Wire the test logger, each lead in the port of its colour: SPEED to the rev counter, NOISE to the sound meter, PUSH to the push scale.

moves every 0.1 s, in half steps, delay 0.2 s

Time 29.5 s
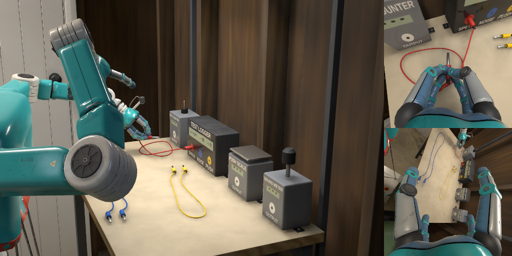C516 R446557542510561578598481502126t500427623i572500623m500572623r428500623e461572450 L457636722573569505553449432003t500503620i506500622m500486621r485500621e351586694

L518512561502466499500t500482487i470500474m500527481r527500481
L522514552500472500500
L522514538500482500500t500480484i467500469m500530477r530500477
L520512523t500484488i472500476m500525483r525500483
L510506510
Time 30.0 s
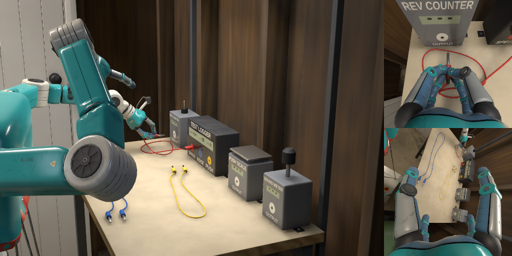C516 R446557542510561578598481502126t500427623i572500623m500572623r428500623e461572450 L462640739568568526570448451003t500503620i506500622m500486621r485500621e360591695

hold
L500496500
hold
hold
L506498503
L514496508
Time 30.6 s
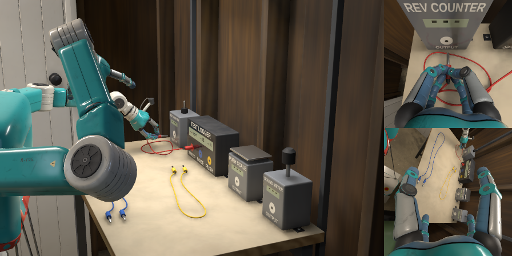C516 R446557542510561578598481502126t500427623i572500623m500572623r428500623e461572450 L465641741568568527571448452003t500503620i506500622m500486621r485500621e364594694

L518494511
L519494510
L518496508
L517496509
L512498505
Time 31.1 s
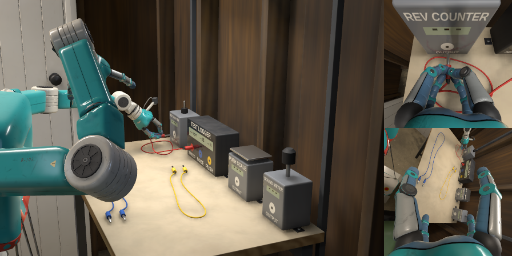C516 R446557542510561578598481502126t500427623i572500623m500572623r428500623e461572450 L468641743568568527571448452003t500503620i506500622m500486621r485500621e369597694

L510496501
L508496502
L506496503
hold
hold
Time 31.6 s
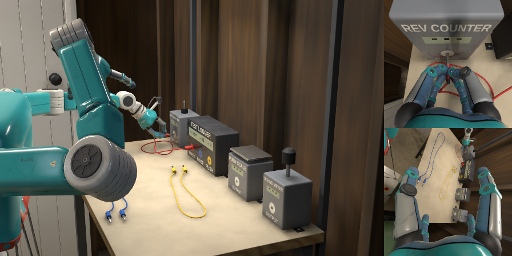C516 R446557542510561578598481502126t500427623i572500623m500572623r428500623e461572450 L472641745568568528571448452004t500503620i506500622m500486621r485500621e374598693

hold
L502498499
L505498502
L508498502
L508498502
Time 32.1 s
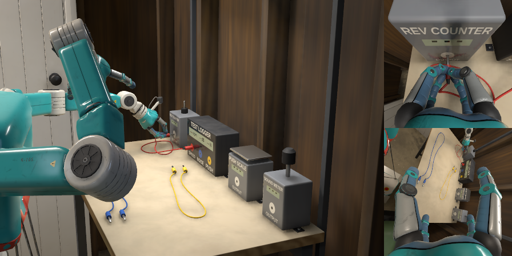C516 R446557542510561578598481502126t500427623i572500623m500572623r428500623e461572450 L473641745568568528571448452004t500503620i506500622m500486621r485500621e375599692

L510498501t500481485i468500471m500528479r528500479
L511498503t500479482i466500466m500532475r531500475
L514498504t500477480i463500462m500534471r534500471
L513498502m500535470
L513498502
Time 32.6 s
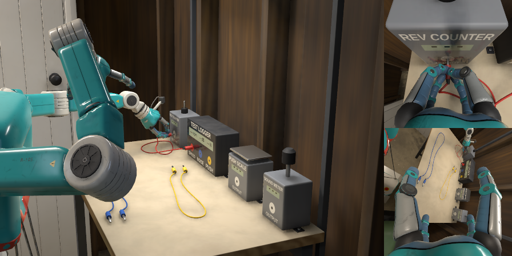C516 R446557542510561578598481502126t500427623i572500623m500572623r428500623e461572450 L475641746568568528571448452003t500502620i506500622m500486621r486500621e378599691

L515498503499502498500
L518498504
L521498504
L521500504
L518500504
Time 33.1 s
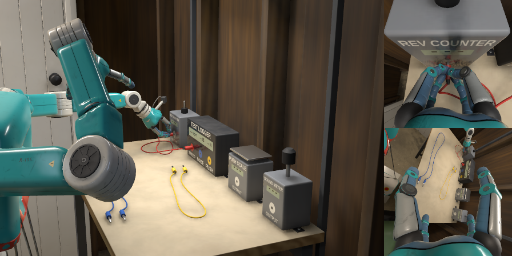C516 R446557542510561578598481502126t500427623i572500623m500572623r428500623e461572450 L477641747568568527571448452003t500502620i506500622m500485621r486500621e382600690

L517500502500500500500
L520498503
L523500503
L526500506m500535470
L503500498501500497500
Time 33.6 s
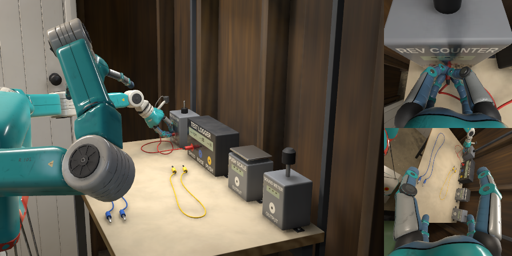C516 R445557541511561578598481502126t500427623i572500623m500572623r428500623e461572450 L478641748567569527572449452003t500502620i506500622m500485621r486500621e386600689

Li464500462
L499500498
hold
hold
hold
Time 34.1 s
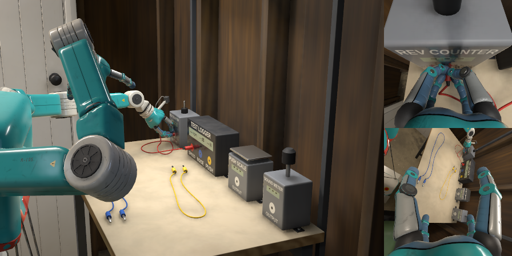C516 R446557542510561578598481502126t500427623i572500623m500572623r428500623e461572450 L479641748568568527571448452003t500502620i506500622m500485621r486500621e385600689

L498498497
hold
hold
hold
L499496498500500500500
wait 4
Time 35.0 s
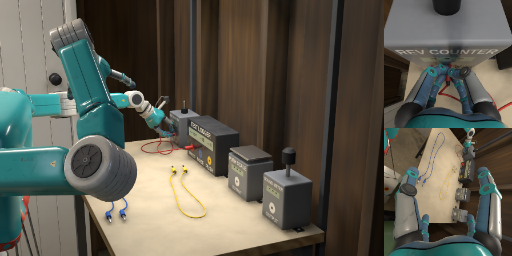C516 R446557542510561578598481502126t500427623i572500623m500572623r428500623e461572450 L479641748568568528571448452003t500502620i506500622m500485621r486500621e385600689

hold
Lt500478480
Li465500463
Lt500480481i466500464m500534471r533500472
L499498498t500489488i477500478m500526481r525500482
Lt500508498i500500495m500508495r508500496
Lt500520503i517500503m500495502r495500502
Lt500519504i518500504m500494502r493500502
L499500498i515500504m500494502r492500503
Lt500508503i512500503m500495501r494500502
Li510500503r498500501
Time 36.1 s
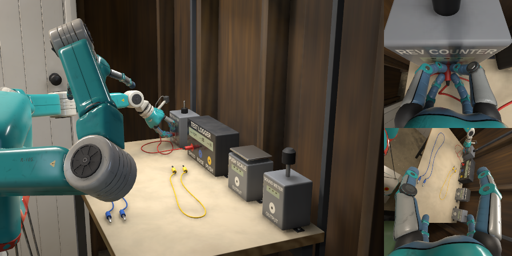C516 R446557542510561578598481502126t500427623i572500623m500572623r428500623e461572450 L478641748568568528571449452020t500515620i513500621m500482622r483500622e385600690

Lt500504502i502500501m500505499r505500498
L500496500t500499500i495500498m500512496r512500495
L497496499t500494498i489500494m500518492r518500492
L494494497i486500493m500516492
L491492496t500504502i509500503m500496501r493500502
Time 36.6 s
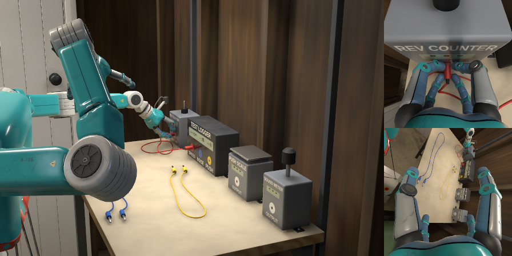C516 R446557542510561578598481502126t500427623i572500623m500572623r428500623e461572450 L478641747568568527571448452022t500518621i515500621m500482622r484500621e384600690

Lt500507504m500495502r491500503
Li513500506m500494502r491500503
L495496498r496500502
Lm500499500r500500499
Lm500501499r502500499
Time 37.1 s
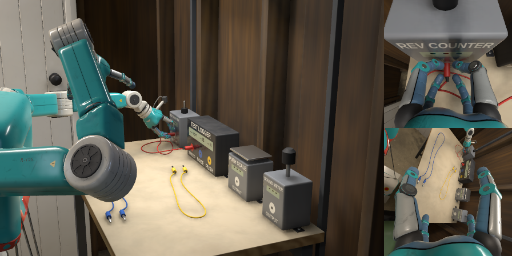C516 R446557542510561578598481502126t500427623i572500623m500572623r428500623e461572450 L477640747568568527571448452029t500521623i520500623m500478624r478500624e382600691

L497494499t500505500i505500500m500497499r497500499
L495484498t500509500i509500500m500492499r492500500
L489474497
L480458493i506500500m500495500
L472450491
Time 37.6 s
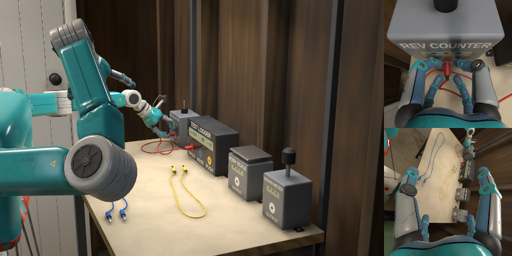C516 R446557542510561578598481502126t500427623i572500623m500572623r428500623e461572450 L476639746568568527571448452040t500527623i525500623m500474623r474500623e381599691

L467448491
L466456489
L472470491
L480482493
L489490497499500498500
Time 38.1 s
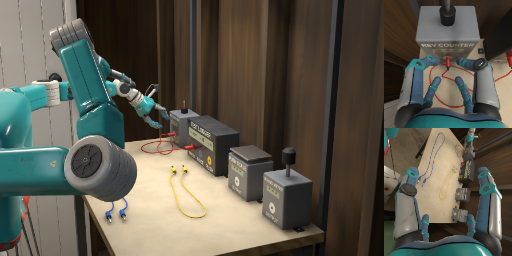C516 R446557542510561578598481502126t500427623i572500623m500572623r428500623e461572450 L469627744568568527571449452046t500530623i530500623m500471623r471500623e370591694

hold
hold
hold
B495500500
B482500500
B468500500
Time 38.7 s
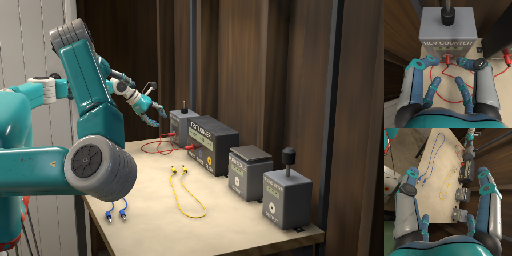C516 R446557542510561578598481502126t500427623i572500623m500572623r428500623e461572450 L467626743568568527571448452046t500530623i530500623m500471623r471500623e367588695

B460500500
L495494498 B461500500
B471500500
B486500500
hold
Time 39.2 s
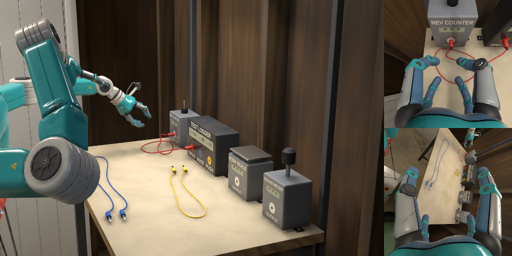C516 R429557538511561578598481502126t500427623i572500623m500572623r428500623e445572446 L450626739569568527571448452046t500530623i530500623m500471623r471500623e350588691

hold
hold
hold
hold
hold
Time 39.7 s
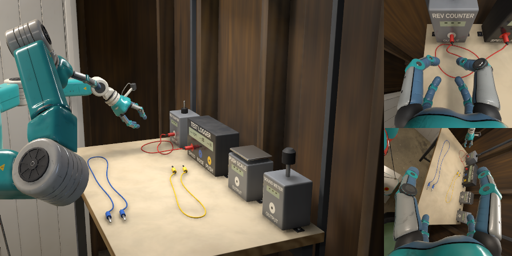C516 R427557538510561578598482502126t500427623i572500623m500572623r428500623e441572446 L447626739568568527571448452046t500530623i530500623m500471623r471500623e347588691

L499490494500506500500
L497482483500512500500
L496478461500520500500
L494480437500528500500
L492486417498532501500
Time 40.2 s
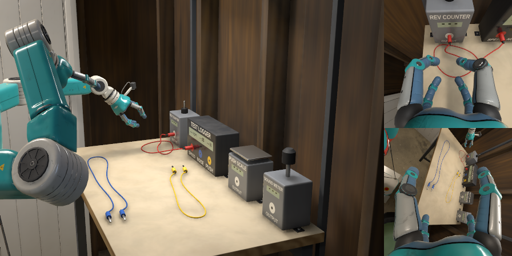C516 R426557538510561578598481502126t500427623i572500623m500572623r428500623e441572446 L447625737569568524569448449046t500530623i530500623m500471623r471500623e346588691

L493490403498534501500
L495494397500534500500
L495496397500532500500
L493498398500532500500
L493500398500530500500
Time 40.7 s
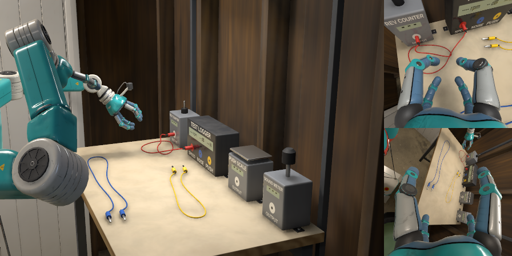C516 R427557538510561578598481502126t500427623i572500623m500572623r428500623e441572446 L446622716573569505553448433046t500530623i530500623m500471623r471500623e338582691

L495502397498530501500
L495504397498530501500
L495506397501530502500
L495506397501528502500
L495506397500528500500
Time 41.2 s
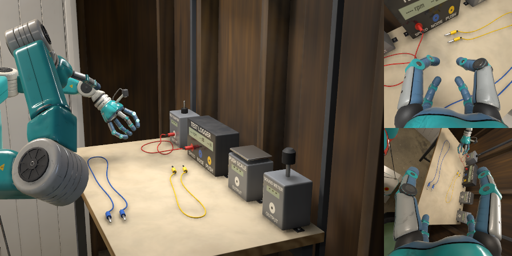C516 R427557538510561578598481502126t500427623i572500623m500572623r428500623e441572446 L445623684570569482530449420046t500530623i530500623m500471623r471500623e336580691

L495508397500528500500
L496508396500528500500
L496508396500528500500
L495510397500528500500
L495510397500528500500
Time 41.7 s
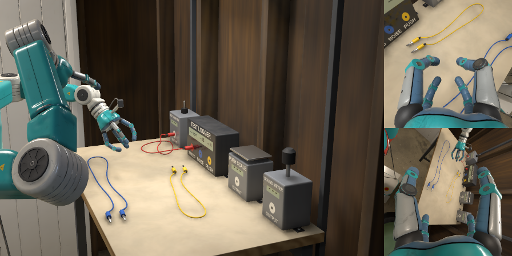C516 R426557538510561578598481502126t500427623i572500623m500572623r428500623e441572446 L444626655562570465508450414046t500530623i530500623m500471623r471500623e341586691

L495512397501528502500
L495512397501528502500
L495514397500528500500
L495516397500528500500
L495516397500528500500
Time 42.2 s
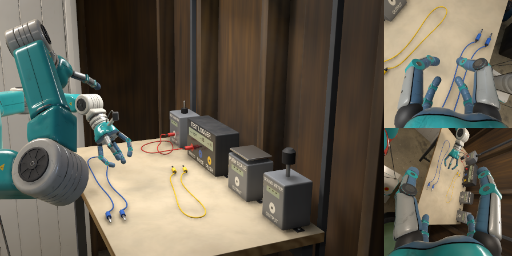C516 R427557538510561578598481501126t500427623i572500623m500572623r428500623e441572446 L443630626550571450485450414046t500530623i530500623m500471623r471500623e354597689

L496516396500528500500
L495520397500528500500
L495524402501528502500
L495526411501528502500
L495528422500524500500
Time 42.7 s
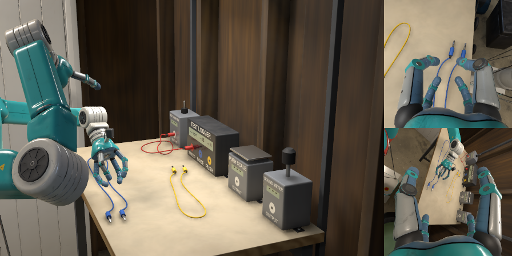C516 R427557538510561578598481501126t500427623i572500623m500572623r428500623e441572446 L442635601537571440465450420046t500530623i530500623m500471623r471500623e372609680

L497526446500516500500
L498520471500508500500
L498510488
hold
hold
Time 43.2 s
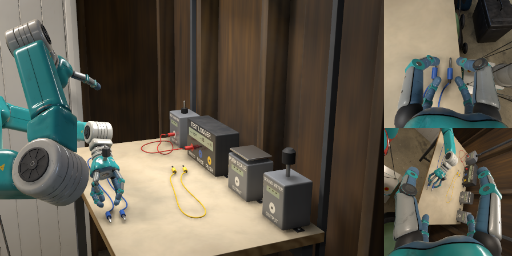C516 R427557538510561578598481502126t500427623i572500623m500572623r428500623e441572446 L441644580522572434450450429046t500530623i530500623m500471623r471500623e384616670

L498498501
hold
hold
L497504502499502498500t500495500i495500500m500504500r505500500
L495510503501506497500
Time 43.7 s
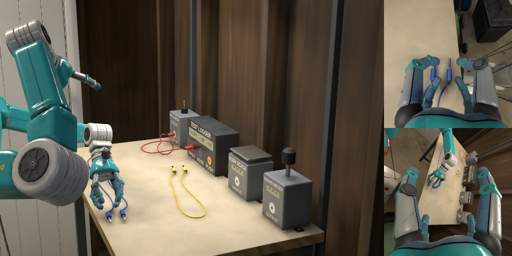C516 R427557538510561578598481502126t500427623i572500623m500572623r428500623e441572446 L441644580522571434450450429046t500530623i530500623m500471623r471500623e384617670

L493516504t500495500i495500500m500505500r505500500
L494520501500504500500t500495500i495500500m500505500r505500500
L496520500t500497499i495500499m500504499r505500499
L498518501t500489495i484500493m500515494r516500493
L498514501t500495500i495500500m500504500r505500500
